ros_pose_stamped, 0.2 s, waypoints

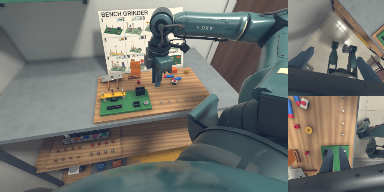R 360 -341 117, 0 1 -100, -95 32 0, 16. L 376 179 340, 0 0 -100, 0 -100 0, 110. Base. Head -40 46. Camera 91 -52 442, 53 -45 -72, -65 -76 0
right_pose: {position: {x: 0.3596, y: -0.3408, z: 0.1173}, orientation: {x: -0.582, y: 0.813, z: 0.002, w: 0.002}}
right_gripper: {position: 0.0157}
left_pose: {position: {x: 0.3758, y: 0.1790, z: 0.3396}, orientation: {x: 1.000, y: 0.000, z: 0.000, w: 0.001}}
left_gripper: {position: 0.1100}
base: {forward: 0.0000, left: 0.0000, turn_left: 0.000}
head: {pan: -0.702, tilt: 0.800}

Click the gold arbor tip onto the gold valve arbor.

right_pose: {position: {x: 0.3273, y: -0.3790, z: 0.1073}, orientation: {x: -0.600, y: 0.800, z: 0.001, w: 0.001}}
left_pose: {position: {x: 0.3758, y: 0.1792, z: 0.3403}, orientation: {x: 1.000, y: 0.000, z: 0.000, w: 0.001}}
base: {forward: -0.0001, left: 0.0000, turn_left: 0.000}
head: {pan: -0.694, tilt: 0.799}
